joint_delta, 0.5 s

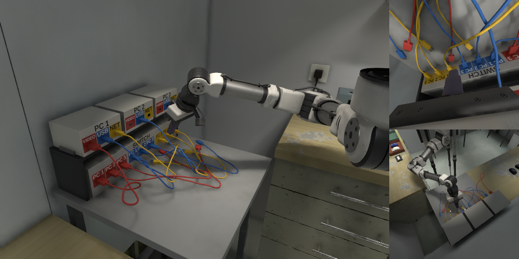R joints 63 78 -82 108 62 -79 40, 820 -78 114, 49 3 -87, -5 100 0, 0. Torso joints 631. Base. Camera 250 507 502, 56 -71 -43, -77 -63 3

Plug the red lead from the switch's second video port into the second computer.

R450452449392441577469500 T495 B500500500
